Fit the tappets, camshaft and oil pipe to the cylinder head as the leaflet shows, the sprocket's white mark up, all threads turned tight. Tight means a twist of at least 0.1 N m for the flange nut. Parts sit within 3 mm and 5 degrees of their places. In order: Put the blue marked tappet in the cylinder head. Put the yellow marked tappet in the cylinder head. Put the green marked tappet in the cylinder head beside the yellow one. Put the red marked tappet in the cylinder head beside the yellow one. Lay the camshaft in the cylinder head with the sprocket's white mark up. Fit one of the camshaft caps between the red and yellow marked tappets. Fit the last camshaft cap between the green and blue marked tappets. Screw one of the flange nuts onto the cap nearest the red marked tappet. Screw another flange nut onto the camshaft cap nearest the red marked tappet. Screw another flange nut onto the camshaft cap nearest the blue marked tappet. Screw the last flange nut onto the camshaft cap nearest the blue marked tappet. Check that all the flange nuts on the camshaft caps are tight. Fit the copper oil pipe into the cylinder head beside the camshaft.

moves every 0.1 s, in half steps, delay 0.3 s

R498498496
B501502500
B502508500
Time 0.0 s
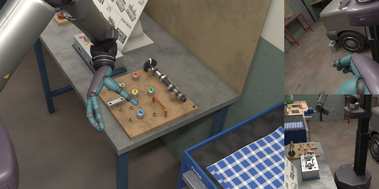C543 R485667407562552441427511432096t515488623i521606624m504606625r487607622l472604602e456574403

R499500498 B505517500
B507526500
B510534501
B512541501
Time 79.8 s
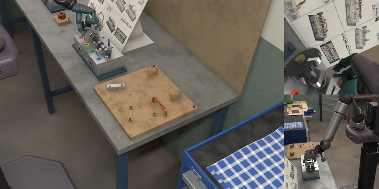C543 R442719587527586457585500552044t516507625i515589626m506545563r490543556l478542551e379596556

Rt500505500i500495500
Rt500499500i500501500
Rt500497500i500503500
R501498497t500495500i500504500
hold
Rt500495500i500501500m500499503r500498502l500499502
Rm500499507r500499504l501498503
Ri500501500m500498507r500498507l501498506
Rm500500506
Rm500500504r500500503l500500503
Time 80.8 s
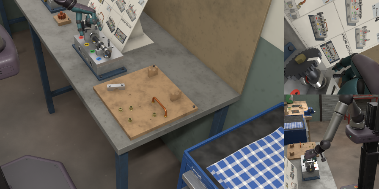C543 R442719586527586457585500552053t516501625i515594626m506545564r490543556l478541552e379596556

Rm500501503r500500502l500500502
Rr500500502
hold
Rr500499501l500500501
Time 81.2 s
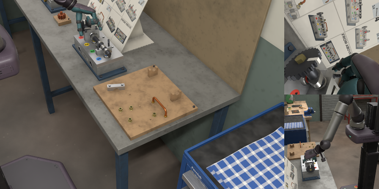C543 R442719587527586457585500552055t516499625i515595626m507543572r490541563l479539557e379596556

R499494498r500499501
R499476498
R501450493503502501500t499496500i500503500e497466472
R509418478513506507500e505432442
R521400452527512513500e512408411
R541418412540518522500e519408403
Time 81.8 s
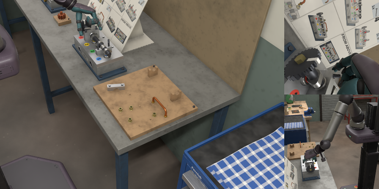C543 R442719587527586457585500552055t516499625i515595626m506544574r490540566l478539559e379596556

R555452381548520525500e514430420
R551486383542518522500
R538504405532514515500
R523510428521510512500
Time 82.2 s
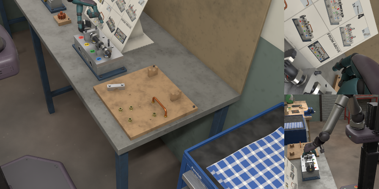C543 R444706582520592466588499548061t515495625i515598626m506544574r490540566l478539560e381584545

R518512437516508510500e522496491
R518514442513508509500e564486462
R521514443515508508500e590478439
R523514444517506507500e606480425
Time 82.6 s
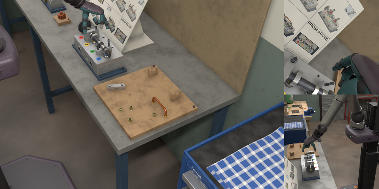C543 R452705568509598483591499541061t514495625i515598626m506544574r490540566l478539560e380580540

R527518433519508506500e616486411
R531522424524508508500e623494396
R537526412527510509500e625504387
R543530403531510509500e625514375
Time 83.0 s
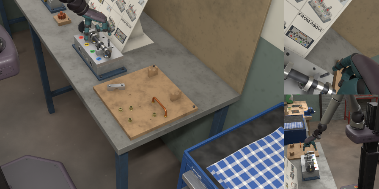C543 R454708559504599490593500537061t514495625i515598626m506544574r490540566l478539560e391578534

R548534389534512510500e626524362
R552542376539514512500e623538347
R557550362544516512500e619556331
R558560355548518512500e610574316
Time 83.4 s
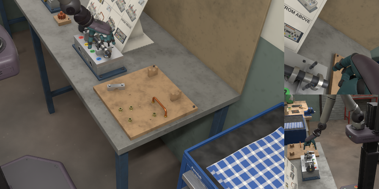C543 R460712547499600502595500532061t514495625i515598626m506544574r490540566l478539560e409577518

R556568356551518513500e598594297
R548572371548518512500e577604301
R532568403540514509500e557600336
R519556439530510505500e537584386
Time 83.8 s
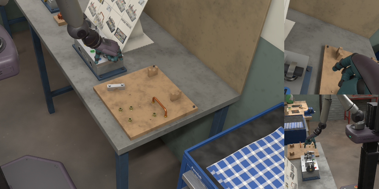C543 R469719529495597523597499525061t514495625i515598626m506544574r490540566l478539560e428584495

R507536470e522554436
Re510528471
R498506496502502499500
R497502499
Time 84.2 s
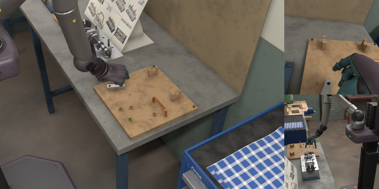C543 R475728514492590543599500517061t514495625i515598626m506544574r490540566l478539560e439599468

hold
hold
R497490499
R497484499
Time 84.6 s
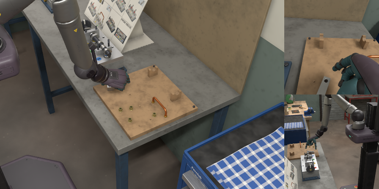C543 R475732512493587548599500515061t514495625i515598626m506544574r490540566l478539560e440603465

R497490499500498500500
R497504499
R498510501
hold
